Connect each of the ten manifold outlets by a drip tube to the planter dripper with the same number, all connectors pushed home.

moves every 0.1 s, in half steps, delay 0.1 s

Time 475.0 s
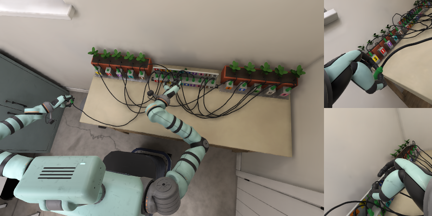C573 R493684342489534594599492514010t514523590i514556591m505536562e525710260 L345713329545586525455546423003t515473590i515452592m505462553e300637249

L529460529504468456500t501492498i502508495
L533460535504468456500t501490497i502509495
L538456542506468458500t501489496i502510494
L545452549508468459500t502488495i502512493
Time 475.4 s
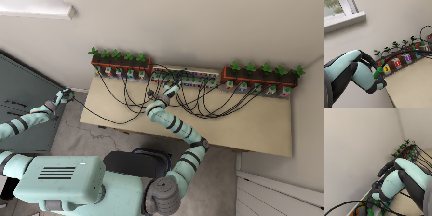C573 R493684342489534594599492514010t514523590i514556591m505536562e525710261 L352704338562567541492558419003t514473591i516452591m505462553e299642251

L553450555506468456500t502487494i502513492
L558448562506468456500
L564444569506468456500
L569444573504468456500
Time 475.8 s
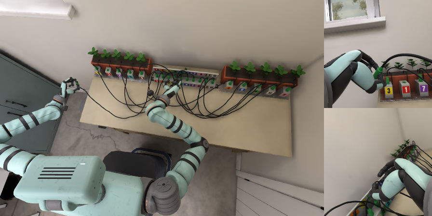C573 R493684342489534594599492514010t514523590i514556591m505536562e525710261 L365692352568543559530557424003t514473590i515452591m505462553e299654260

L571446575502468456500e535576590
L573450578498468456500
L569464571494468457500
L560480562488468459500
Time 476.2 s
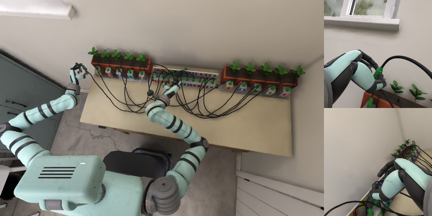C573 R493684342489534594599492514010t514523590i514556591m505536562e525710261 L378683368564524573560543433003t514473590i515453591m505462553e305666275

L549504549482468460500
L537528534477468464500
L522550518477470472500
L512562505476474478500
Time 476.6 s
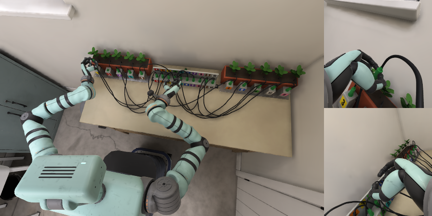C573 R493684342489534594599492514010t514523590i514556591m505536562e525710261 L387689379550520584584511447003t514473590i515453591m505462553e322679293

L502556496479480484500
L499540494485486490500
L500520496492494495500t502490496i502509495
L500504498498498498500t501493497i501506497
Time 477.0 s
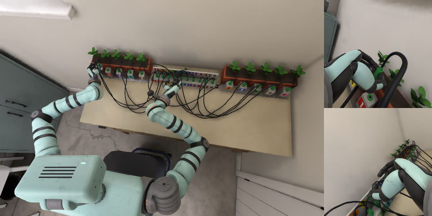C573 R493684342489534594599492514010t514523590i514556591m505536562e525710261 L387699378543526586590498456003t514473591i516452591m505462552e327684295

hold
hold
L500496498i501507497
hold
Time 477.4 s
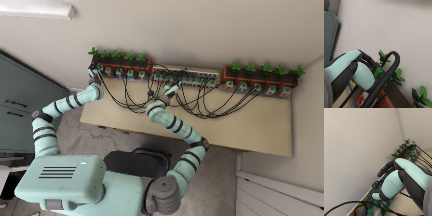C573 R493684342489534594599492514010t514523590i514556591m505536562e525710261 L387699378543526586590498456003t514473591i515452592m505462552e327684295

hold
L500496500
hold
hold
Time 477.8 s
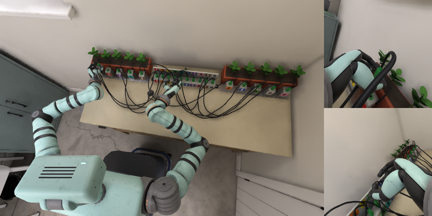C573 R493684342489534594599492514010t514523590i514556591m505536562e525710261 L387699379543526586590498456003t514473591i515452592m505462552e327684295

hold
L508508501494498501500
L516520506488496503500e524498516
L518530506483494504500
L518536506485494505500
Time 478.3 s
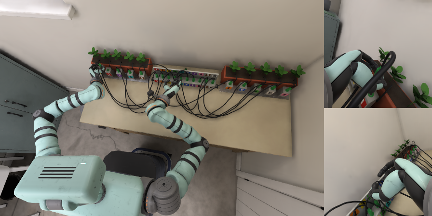C573 R493684342489534594599492514010t514523590i514556591m505536562e525710260 L389703380541532586591496458003t514473591i515452592m505462552e331684297

L514536503490496503500
L506528501494498501500
L502514498t501492496i502509495
L500504498498500500500t501490496i502510495
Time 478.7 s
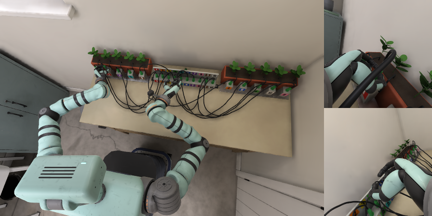C573 R493684342489534594599492514010t514523590i514556591m505536562e525710260 L391710381538539584592495461003t514473591i515452592m505462552e334686298

L500498498t501489495i502511494
Lt502487494i502512493
Lt502486493i502513492
Lt502490496i500509495
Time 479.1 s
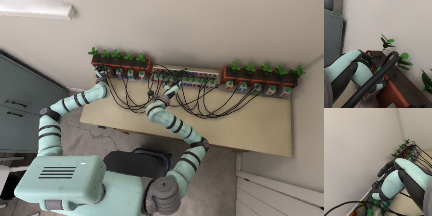C573 R493684342489534594599492514010t514523590i514556591m505536562e525710260 L391711381538539584592495461002t514473590i517453592m505462552e334686298

Lt502493497i501507497
hold
hold
hold
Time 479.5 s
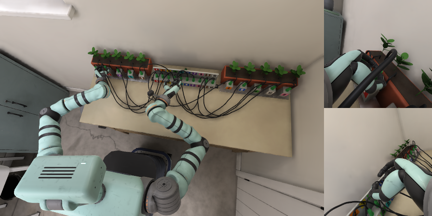C573 R493684342489534594599492514010t514523590i514556591m505536562e525710260 L391711381538539584592495461003t514473591i515452592m505462552e334686298

L502502498
L502506498
L500508498
L500508498
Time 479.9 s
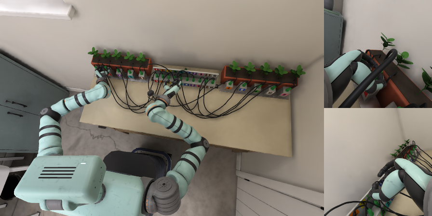C573 R493684342489534594599492514010t514523590i514556591m505536562e525710260 L392712381538539584592495461003t514473591i516452592m505462552e334687298

L500506498500500498500
L500506500
L500508500t501491496i501509495
L500508500t501489495i502510494
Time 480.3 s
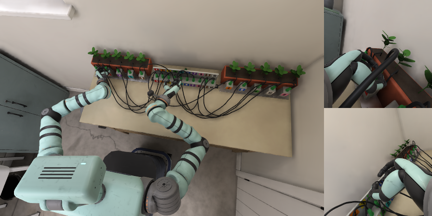C573 R493684341489534594599492514010t514523590i514556591m505536562e525710260 L392714381538539584592495461003t515473590i516452592m505462552e335689298

L500508500t501488495i502511494
L500510498t501487494i502512493
Lt501486493i500513492
Lt500485493
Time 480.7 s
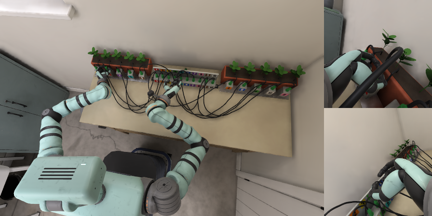C573 R493684341489534594599492514010t514523590i514556591m505536562e525710260 L392714381538539584592495461002t516473590i519453592m505462552e335689298

hold
Li502514492
hold
hold
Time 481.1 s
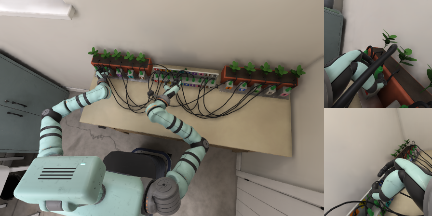C573 R493684341489534594599492514010t514523590i514556591m505536562e525710260 L391715381538539584592495461002t516473590i516453592m505462552e335689298

hold
hold
L500500498t500486494i501513492
L500496498t500492497i501506496m500501503
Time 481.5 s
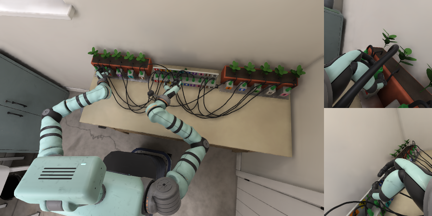C573 R493684341489534594599492514010t514523590i514556591m505536562e525710260 L392715381538539584592495461002t516472590i517453592m505462552e335689298

L500496498t499501500i499497499m500502506
Lt499505501i498492500m500500506
Lt499505501i498492500m500500505
Li497493500m500499505
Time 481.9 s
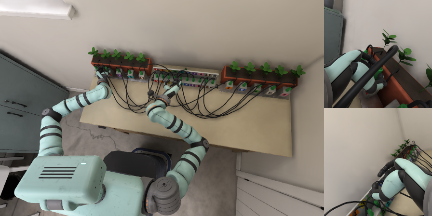C573 R493684342489534594599492514010t514523590i514556591m505536562e525710260 L392714381538539584592494461006t515475590i516448592m505464558e335689298

Li498495500m500500504
Li498497499
hold
Lt500500499
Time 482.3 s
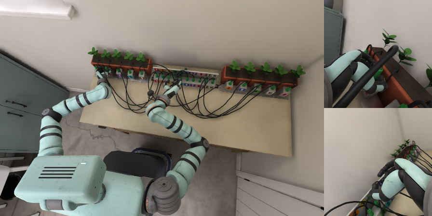C573 R493684342489534594599492514010t514523590i514556591m505536562e525710260 L392714381538539584592494461012t514477591i514442591m505463562e335689298

L498494498i499500500
L498486498
L498480496i499501500
L498480496
L498482496i499501500
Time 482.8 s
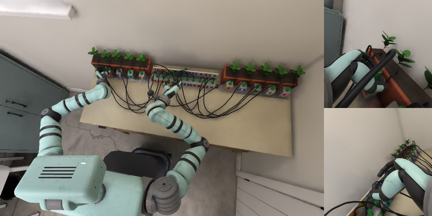C573 R493684342489534594599492514010t514523590i514556591m505536562e525710260 L391712381538539584592494461012t514477590i514443591m505463563e334688298

L500486496
L500490498i499501501
hold
Li499501500
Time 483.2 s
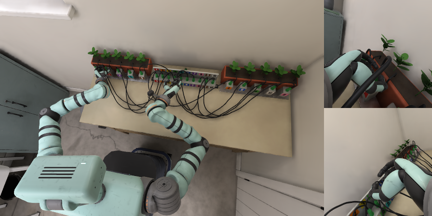C573 R493684342489534594599492514010t514523590i514556591m505536562e525710260 L391710381538539584592494461011t514477590i514444592m505463563e334687298

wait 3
L500498496
hold
hold
Lt500498501i500503500
Lt501496500i501505500
Li501505500
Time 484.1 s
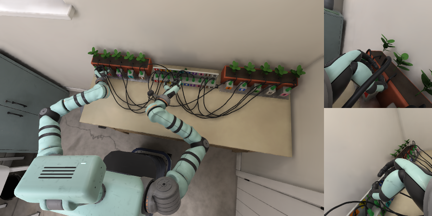C573 R493684342489534594599492514010t514523590i514556591m505536562e525710260 L391710380538539584592494461009t514477590i514445592m505463563e334687298

Lt501496500i501505500
Lt500498500i500505500
Lt500498500i500505500
Lt500498500i501505500
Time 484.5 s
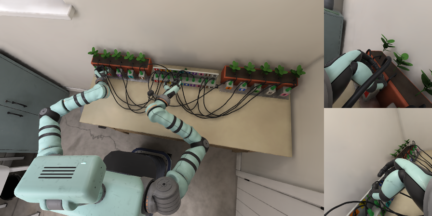C573 R493684342489534594599492514010t514523590i514556591m505536562e525710260 L391710380538539584592494461002t515472590i515452592m505463563e334687298

Lt500497500i501505499
Lt500499500i500501500
Lt500495498i501506497m500500499
Lt501490495i502510494m500500497
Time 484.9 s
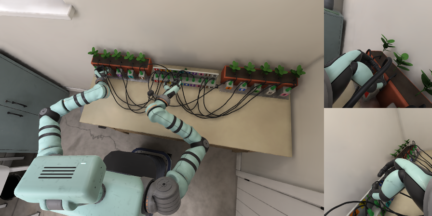C573 R493684342489534594599492514010t514523590i514556591m505536562e525710260 L391710380538539584592494461000t515471591i516455592m505463563e334687298

Lt502486492i503514490
Lm500500497
Lt501486493m500500497
Li503513491
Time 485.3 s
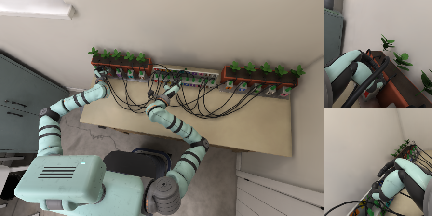C573 R493684342489534594599492514010t514523590i514556591m505536562e525710260 L391710381538539584592494461000t515470590i516456591m506463559e334687298

Lm500500497
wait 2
Li503514491m500500498
hold
L502498498
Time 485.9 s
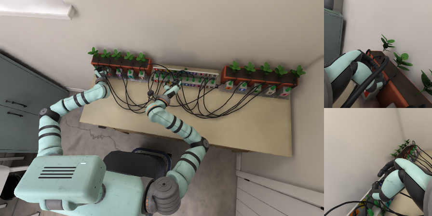C573 R493684342489534594599492514010t514523590i514556591m505536562e525710260 L391710380538539584592494461000t515470590i516456592m506463555e334687298

L502500500t502486492i503514490m500499498
L502504502t502485491i503515489
L502510500
L500518500
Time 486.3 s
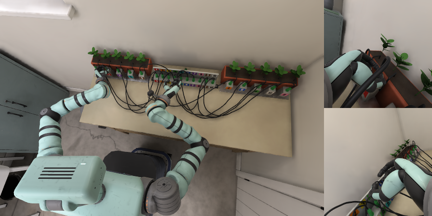C573 R493684341489534594599492514010t514523590i514556591m505536562e525710260 L392711381538539584592495461000t515470590i516456591m506462553e334687298

L498522500
L498526500e506508501
L498528504
L497526506
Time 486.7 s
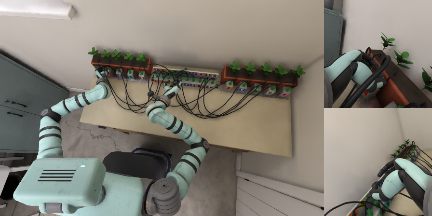C573 R493684341489533594599492514010t514523590i514556591m505536562e525710260 L392712381538538584592495461000t516470589i517456591m506462553e335688298

L498520500
L498518498t501485493i502514492
L498510496t500490496i501508495m500501502
L500500496t499499500i499497500m500500505
L500496496t499506502i499489501m500501509
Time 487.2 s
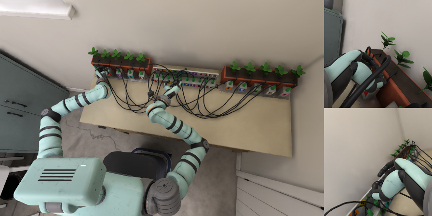C573 R493684341489534594599492514010t514523590i514556591m505536562e525710260 L392712381538539584592495461000t516470589i517456591m506463554e335688298

L500494498t498507502i498488501
L500492496t499508502i498489501
L499490494t499504500i498493500
Lt500501500i499496500
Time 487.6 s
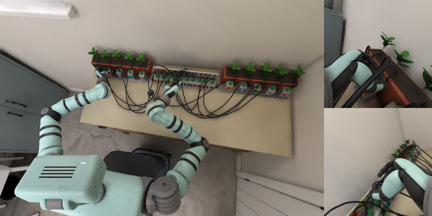C573 R493684342489534594599492514010t514523590i514556591m505536562e525710260 L392712381538539584592494461010t514477591i514444591m506464562e334687298

hold
hold
hold
L500496498i499501501
L498496496t500499499i499500500
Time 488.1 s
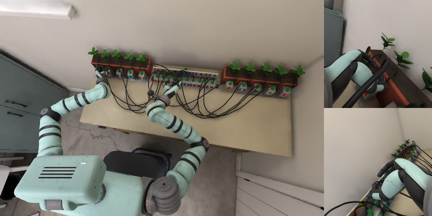C573 R493684342489534594599492514010t514523590i514556591m505536562e525710260 L392711381538539584592494461011t514477591i514442592m506463562e334687298

L495496487t501495498i501504498m500500499
L492496479t500501500i500502500m499500500
L487494469t500501500i500502500
R500496496 L484492462500500502500i500500501m500500501
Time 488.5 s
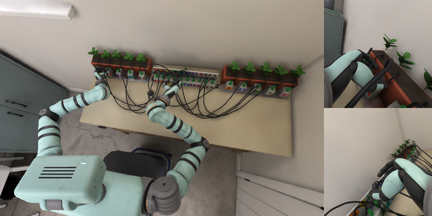C573 R493684342489534594599492514010t514523590i514556591m505536562e525710260 L390711377538539584592494461009t515476590i514444591m505464562e331686297

R502488484498500500500 L490482463497496508500
R505480472 L497468468494494516500
R509480467496500498500 L516446463488494521500e520444526
R513486467492500495500 L535430455482494522500e535438536
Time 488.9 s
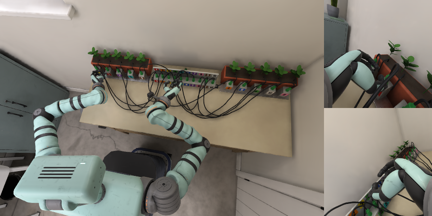C573 R494681337489535593599492515010t514523590i514556591m505536562e527708260 L389705369531546583593502464010t514477590i515444592m505464562e330679298

R519502472488500497500 L555422449475496514500e547460535
R522520478484500498500 L570424445470502499500e551480529
R522530482482500500500 L566440438476516484500e529510513
R521534486482500500500 L551462435486528475500e503556490
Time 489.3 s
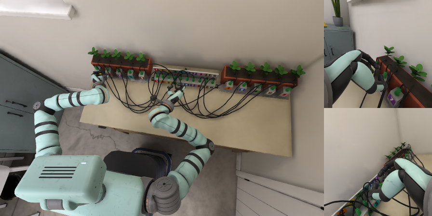C573 R498684333490544589598491516010t514523590i514556591m505536562e531707258 L401691359530561574593498463010t514477590i515444592m505464562e337673303

R515526489486502501500 L523486448503536474500e479608464
R507514493490502499500 L502500464518540478500e468636437
R503506494494500499500 L490508479526534484500e467624428
L489506489527528491500
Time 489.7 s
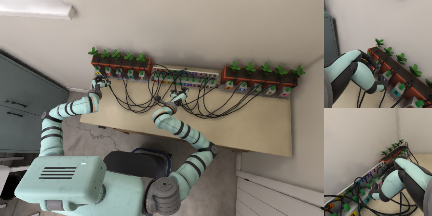C573 R501690330490553584598493516010t514523590i514556591m505536562e534708254 L405689348561548563576487437010t514477590i515444592m505464562e332697293

R502498498 L496502496522520496500
L500500498516514498500
L500500498510508499500
hold
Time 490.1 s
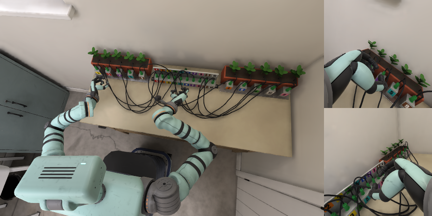C573 R501690330490553584598493516010t514523590i514556591m505536562e534708254 L405690348569539561568494427010t514477590i515444592m505464562e328705285

R498498498
hold
hold
hold
B496500500
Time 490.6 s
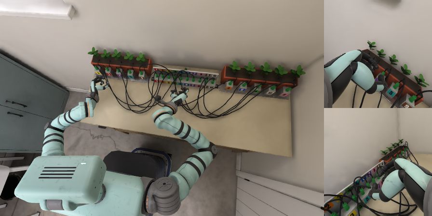C573 R501690331490553584598493516010t514523590i514556591m505536562e534708254 L405690348569539561568495427010t514477590i515444592m505464562e328706284

B485500500
B469500500
B456500500
B448500500
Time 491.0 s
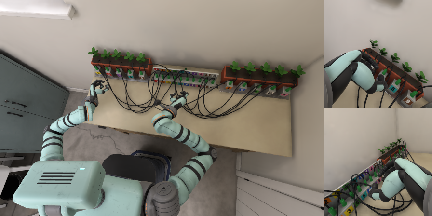C573 R499691320490553584598494516010t514523590i514556591m505536562e532707242 L403690337569539561568494427010t514477590i515444592m505464562e326705272

B447500500
B451500500
B462500500
B476500500
